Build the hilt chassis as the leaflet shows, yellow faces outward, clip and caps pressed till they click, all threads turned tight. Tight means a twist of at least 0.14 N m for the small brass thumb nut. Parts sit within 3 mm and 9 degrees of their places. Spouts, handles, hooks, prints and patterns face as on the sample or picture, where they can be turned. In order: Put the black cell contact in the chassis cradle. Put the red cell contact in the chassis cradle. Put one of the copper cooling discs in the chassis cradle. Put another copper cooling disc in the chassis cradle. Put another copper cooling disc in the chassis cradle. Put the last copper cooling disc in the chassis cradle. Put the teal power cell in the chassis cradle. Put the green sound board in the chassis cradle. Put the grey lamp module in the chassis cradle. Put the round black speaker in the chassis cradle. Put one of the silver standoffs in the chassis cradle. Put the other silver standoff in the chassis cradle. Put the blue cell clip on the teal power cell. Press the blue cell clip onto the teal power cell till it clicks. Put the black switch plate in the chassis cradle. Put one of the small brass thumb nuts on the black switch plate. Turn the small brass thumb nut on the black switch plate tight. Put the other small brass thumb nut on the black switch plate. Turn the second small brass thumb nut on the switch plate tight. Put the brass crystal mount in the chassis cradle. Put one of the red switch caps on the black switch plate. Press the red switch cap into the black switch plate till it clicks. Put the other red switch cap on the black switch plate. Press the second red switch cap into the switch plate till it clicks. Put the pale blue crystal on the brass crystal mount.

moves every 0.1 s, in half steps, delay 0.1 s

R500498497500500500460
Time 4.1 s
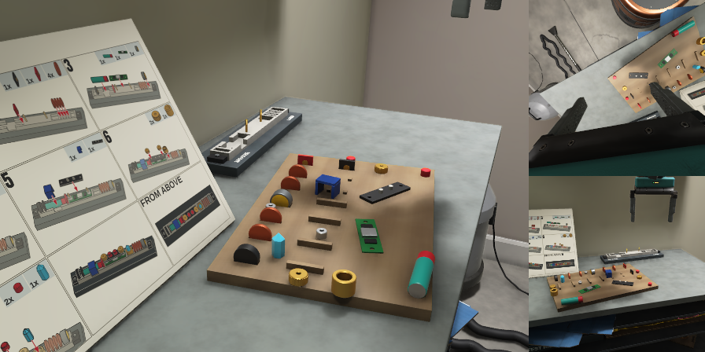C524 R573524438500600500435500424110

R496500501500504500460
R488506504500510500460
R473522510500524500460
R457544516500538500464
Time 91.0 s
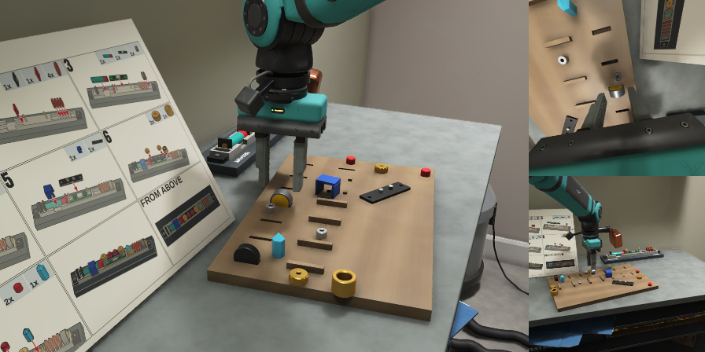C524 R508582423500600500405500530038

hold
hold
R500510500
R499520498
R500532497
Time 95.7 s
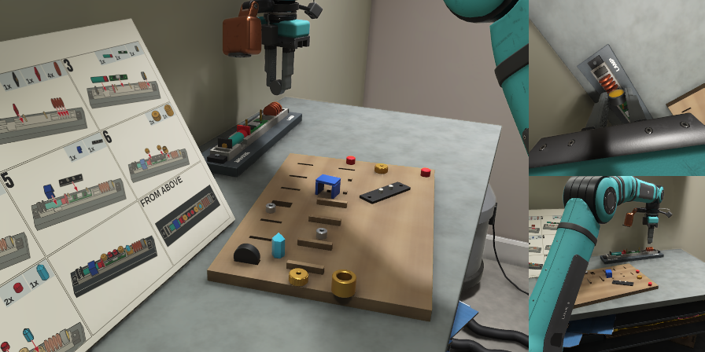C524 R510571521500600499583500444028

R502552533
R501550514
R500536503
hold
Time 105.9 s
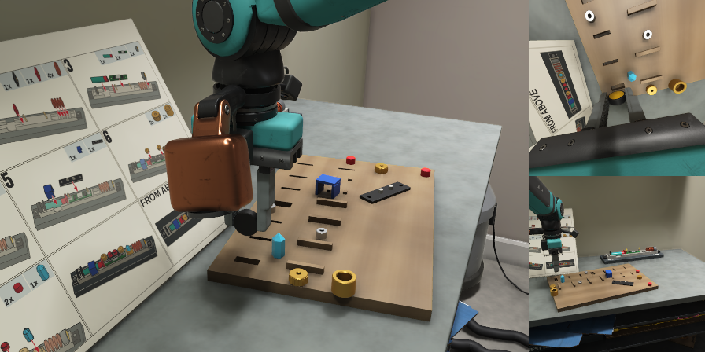C524 R497573390500600500590500457028

R512404598500630500500
R508416618502636499500
R503428636502640499500
R500438649502642499500
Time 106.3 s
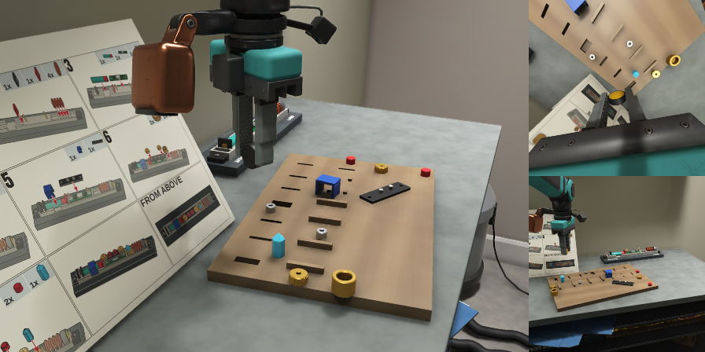C524 R499559404500600499545499411028

R496450660503644500500
R490462666503644500500
R484480661503644500500
R478498653502644499500
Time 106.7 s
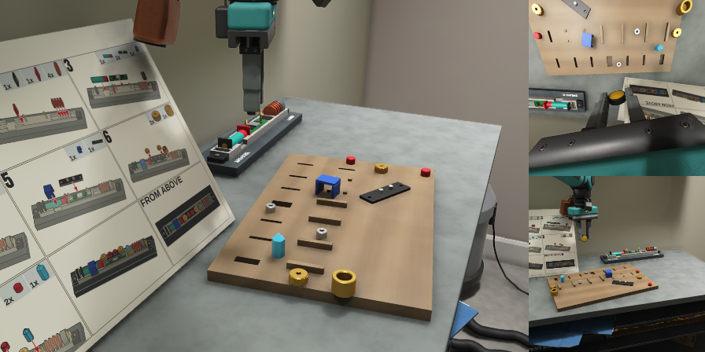C524 R498551428500600499471499404028

R471522636502644499500
R464542623502644499500
R456564606502644499500
R451578593502644499500
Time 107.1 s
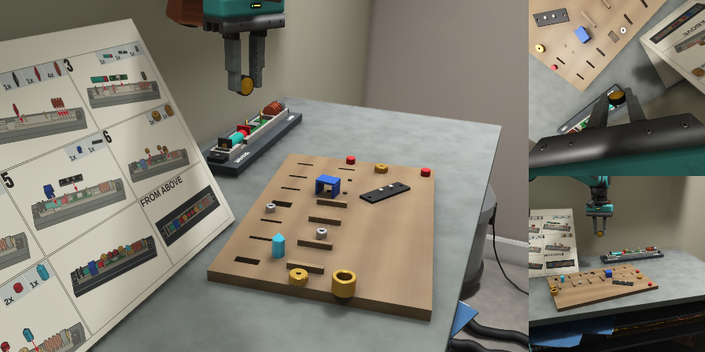C524 R494554450500600499413500451028

R449586579502638499500
R454588569503626500500
R465584550503594500500
R478578531503560500500
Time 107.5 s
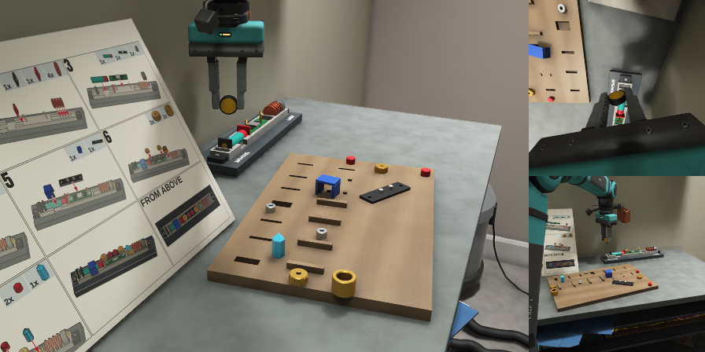C524 R486567462500600500402500521028

R488570514500530500500
R495558504
R497538500
hold
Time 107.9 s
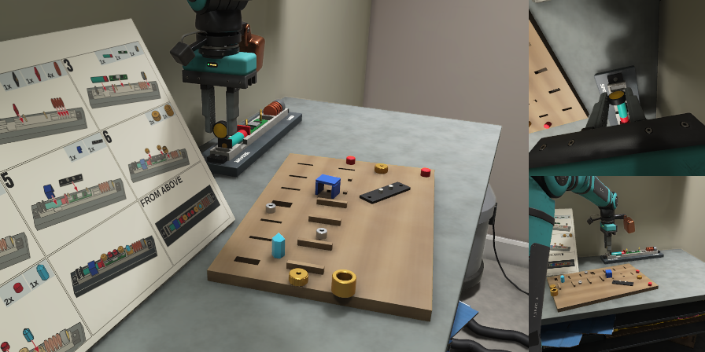C524 R484579466500600500408500539028

R500506497
hold
hold
hold
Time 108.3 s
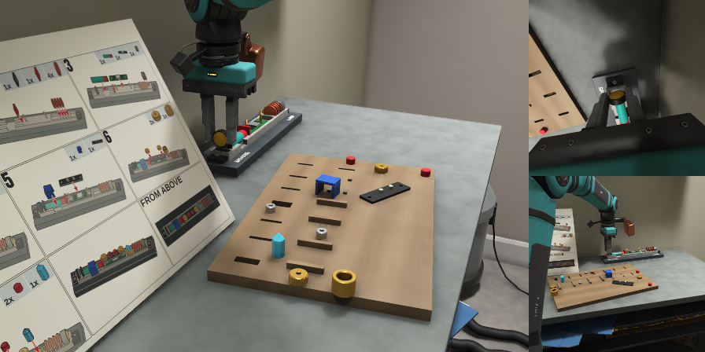C524 R484580466500600500408500539028

hold
hold
R500496497
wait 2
R500498497
R500502497
R502504496
R500506497
R500500497
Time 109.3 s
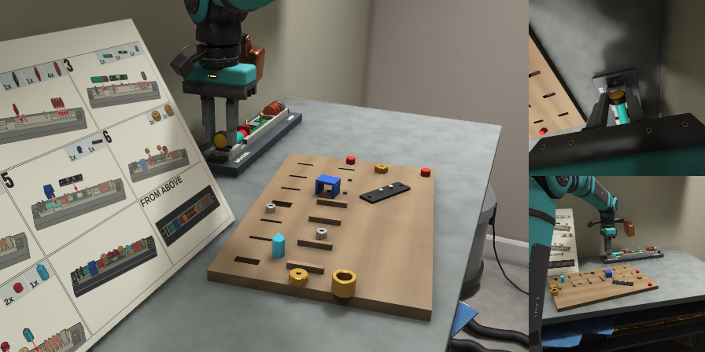C524 R484581465500600500408500539028

R500496497
hold
R500498497
R500502497
